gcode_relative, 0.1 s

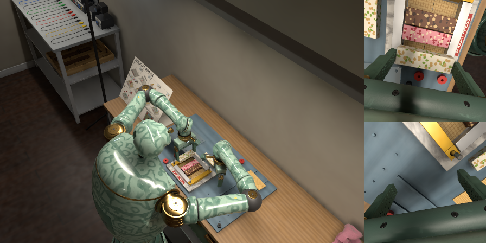R 445 -104 955, -1 1 -100, 51 86 0, 110. L 383 87 978, 0 -13 -99, -100 2 0, 98. Base. Camera -317 -775 2354, 43 55 -71, 80 -59 2

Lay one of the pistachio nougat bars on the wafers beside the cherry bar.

T1 G91 G1 X0.3 Y0.2 Z-0.6
T2 G91 G1 X0.4 Y0.0 Z-1.0 A0.0 B0.0 C0.2 S97.0
